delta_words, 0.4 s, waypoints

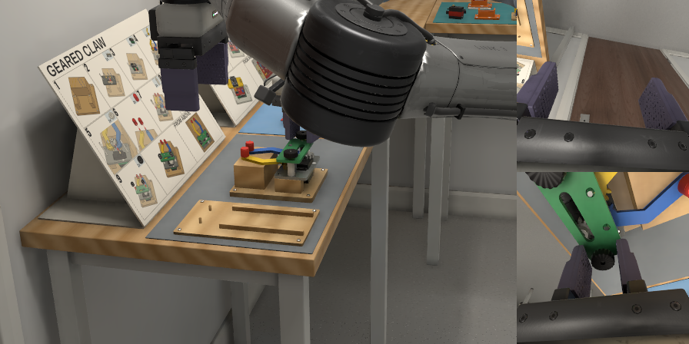R 57 519 1430, -1 100 0, -86 0 51, 31. L -84 291 972, 0 100 0, -28 0 -96, 94. Camera 605, -2 38 92, 100 4 0

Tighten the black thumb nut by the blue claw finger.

R up 1 ccw 53 L up 1 tipaway 0
